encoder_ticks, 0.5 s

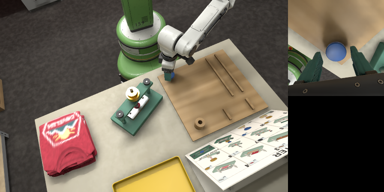R joints -67 60 116 113 -52 -82 65, 631 -16 855, 0 0 -100, 85 -53 0, 62. Torso joints 550. Base. Camera 1125 -199 1660, -46 4 -89, 28 95 -10
1291,2728,3366,3339,1458,1118,2786,62,550,0,0,2048

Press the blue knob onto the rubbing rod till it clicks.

1292,2711,3389,3302,1479,1148,2799,62,550,0,0,2048
